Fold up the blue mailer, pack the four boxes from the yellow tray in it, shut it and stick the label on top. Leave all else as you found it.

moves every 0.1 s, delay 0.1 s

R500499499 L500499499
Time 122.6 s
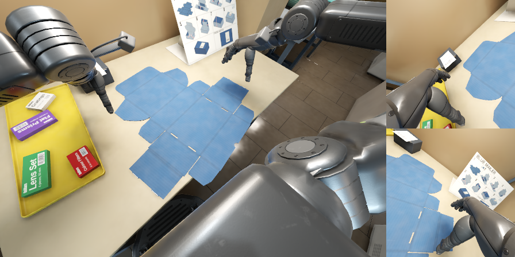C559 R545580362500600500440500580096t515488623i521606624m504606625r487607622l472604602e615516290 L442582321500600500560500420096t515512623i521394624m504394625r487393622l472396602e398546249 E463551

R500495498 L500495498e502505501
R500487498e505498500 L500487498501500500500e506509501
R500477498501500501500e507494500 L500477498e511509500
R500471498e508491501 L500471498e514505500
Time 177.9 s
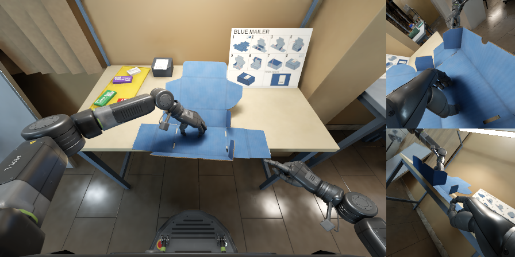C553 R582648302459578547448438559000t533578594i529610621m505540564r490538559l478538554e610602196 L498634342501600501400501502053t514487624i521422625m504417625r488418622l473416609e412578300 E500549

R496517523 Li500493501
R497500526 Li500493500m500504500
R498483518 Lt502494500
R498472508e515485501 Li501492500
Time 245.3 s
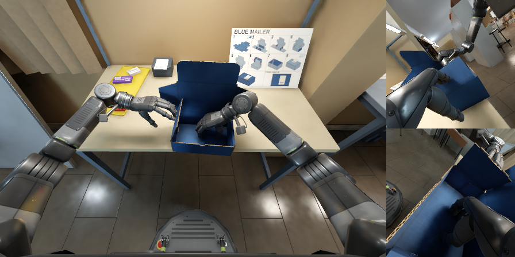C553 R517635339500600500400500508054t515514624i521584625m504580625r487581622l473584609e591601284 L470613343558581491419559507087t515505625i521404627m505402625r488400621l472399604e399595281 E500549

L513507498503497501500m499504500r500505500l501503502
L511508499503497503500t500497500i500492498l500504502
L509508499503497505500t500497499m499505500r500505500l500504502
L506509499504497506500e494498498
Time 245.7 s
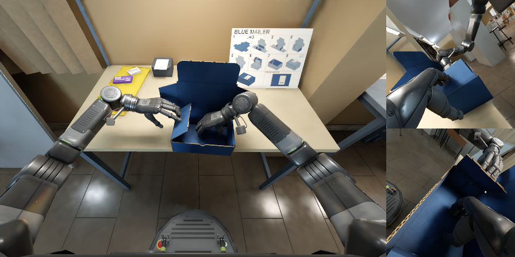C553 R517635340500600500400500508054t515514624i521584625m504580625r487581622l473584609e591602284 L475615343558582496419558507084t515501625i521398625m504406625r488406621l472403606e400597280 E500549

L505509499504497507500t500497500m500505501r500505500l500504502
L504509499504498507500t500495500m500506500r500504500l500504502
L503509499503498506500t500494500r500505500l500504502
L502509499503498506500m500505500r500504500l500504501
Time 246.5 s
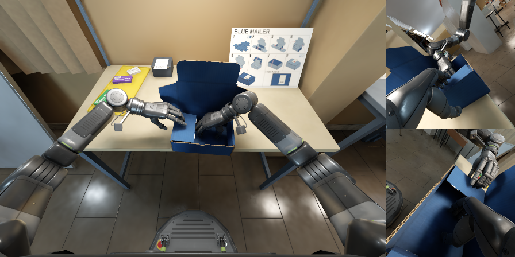C553 R517634339500600500400500508054t515514624i521584625m504581625r487581622l473584609e591601284 L478620342547588506412546508073t515491624i521396625m504410625r488417621l473414609e398596279 E500549

L514507498502499503500t500496500r500500501l500505500
L510508498502499506500r500499500
L505508499502499510500t500497500l500504500
L502508500503499513500t500497500l500503500
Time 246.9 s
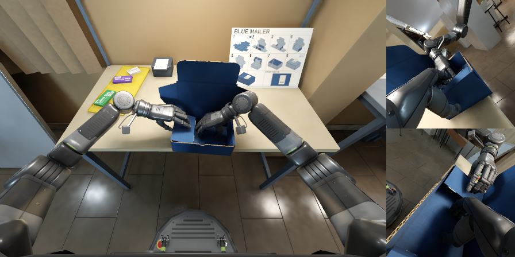C553 R517634339500600500400500508054t515514624i521584625m504581625r487581622l473584609e591601284 L483623342542590509409542508069t515487624i521396625m504410625r488417622l473420609e399597280 E500549

L501508500503499514500t500495500l500505500
L500507500501500512500t500497500
L499506501499501509500t500495500l500505500
L498505501498501507500i500501500r500496501l500502500
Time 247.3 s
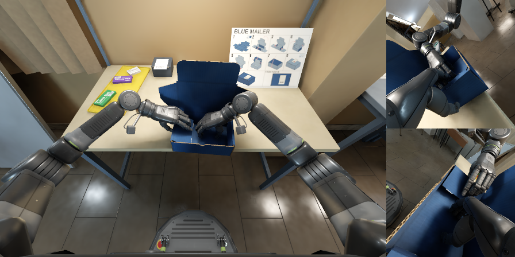C553 R517634339500600500400500508054t515514624i521584625m504581625r487581622l473584609e591601284 L483626342525596512403524509064t516482624i521396625m504410625r488416621l472425609e399593283 E500549

L498505501498500508500t500496499i500505501m500503500r500493501l500482499
L500505501499500513500t500496499i500505501
L502504501499500518500i500504501m500504500r500498500l500486498
L504502500500500520500t500497500i500503501l500498499
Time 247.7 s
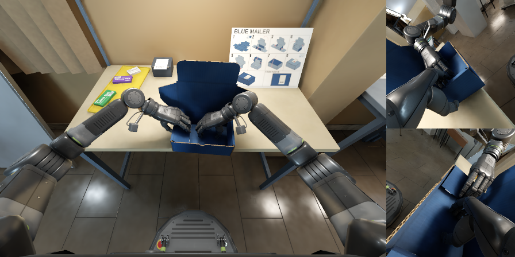C553 R517634339500600500400500508054t515514624i521584625m504581625r487581622l473584609e591601284 L482628342515598510401514509058t516478624i521400626m504410625r488410622l472411609e401591286 E500549

L504501500501499519500m500504501l500501500e512483518
L502500500502500513500
Rt500500501 L500499500501500506500i500501500
Lt500499500i500501500m500502500l500501501
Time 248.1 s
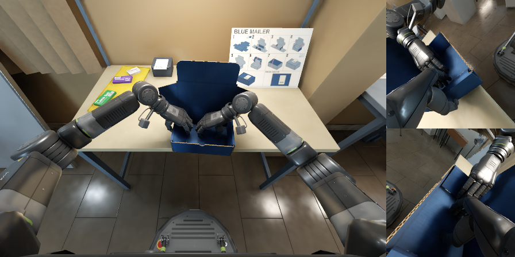C553 R517635339500600500400500508054t515514624i521584625m504581625r487581622l473584609e591601284 L482628342491599511401489509052t516475624i521403627m504413625r488410622l472409608e405585292 E500549

Ri500498500
Rt500501500 Li500501500m500503500
hold
hold
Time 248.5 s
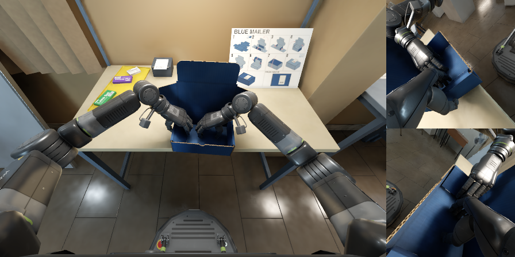C553 R517635339500600500400500508054t515514624i521585625m504581625r487581622l473584609e591601284 L482628342490599511401489509051t516474624i521405627m504413625r488410622l472410609e405585292 E500549

Lt500499500
hold
hold
Rt500500501
Lm500503500
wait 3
L499500501499499500500i500501500
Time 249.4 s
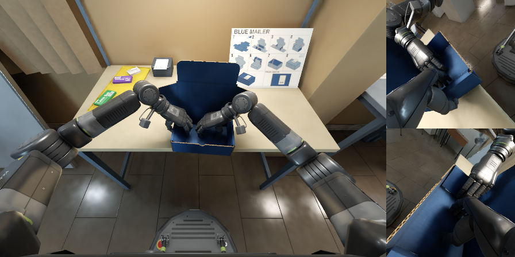C553 R517634339500600500400500508054t515514624i521585625m504581625r487581622l473584609e591601284 L482628342490599511401489509049t516474624i521405627m504414625r488410622l472410609e405585292 E500549

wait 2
L500500500
Lt499499500
hold
L500500500500500499500
L499500500500500495500m500504500
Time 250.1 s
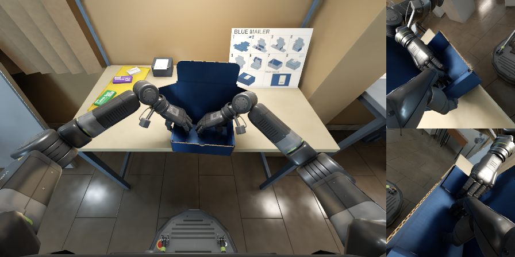C553 R517634339500600500400500508054t515514624i521585625m504581625r487581622l473584609e591601284 L482628342491599510401490508048t515473624i521406627m504414625r488410622l472410609e405585292 E500549

L498500501499500491500
L496500501499500489500
L496500501499500488500
L496500500499500487500
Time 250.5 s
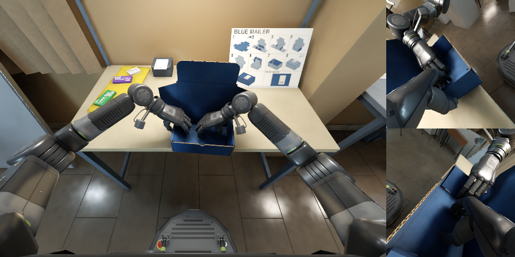C553 R517634339500600500400500508054t515514624i521584625m504581625r487581622l473584609e591601284 L481629342503600509400502508047t515473624i521406627m504414626r488410622l472410609e403588290 E500549

L496500501499500487500
L497500501499500489500
L497500501499499490500
L498500500
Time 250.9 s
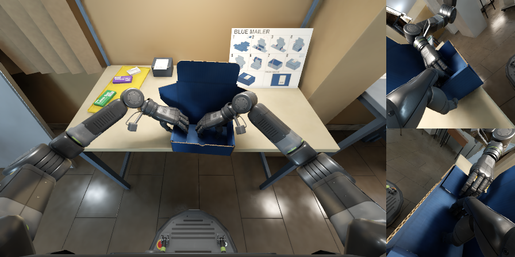C553 R517634339500600500400500508054t515514624i521584625m504581625r487581622l473584609e591601284 L481628342519598508402518508048t515473624i521406627m504414626r488410622l472410609e400592285 E500549

L498500500
Lt500498499i500501499m500504499r500501500
Lt500497499i500502500
Lt501496499i500502500m500505499
Lt501496499i500502500r500501500
Lt501496499i500503500m500506499r500501500
